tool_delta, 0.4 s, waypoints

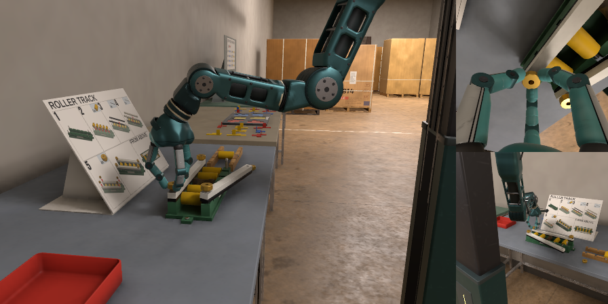R -123 269 817, 0 100 1, 100 0 -7, 21, tips 0 -20 151, 16 9 151, -16 9 151. Base. Camera 349, 0 23 97, 100 0 0

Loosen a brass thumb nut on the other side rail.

R499500499501499519503t500499500i502501500m499501500 B500500500
